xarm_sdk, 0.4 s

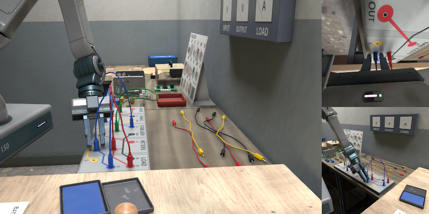R 414 -39 45, 25 -59 -77, 92 39 0, 23. Base. Camera 696 -800 354, -14 96 -26, 99 14 -1
arm.set_servo_cartesian([414.2, -39.0, 45.1, 179.9, 39.6, 112.6])
arm.set_gripper_position(180)
base.move(0.0, 0.0, 0.0)

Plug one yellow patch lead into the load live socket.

arm.set_servo_cartesian([408.4, -19.8, 70.3, 179.8, 38.6, 113.6])
base.move(0.1, 0.0, 0.0)
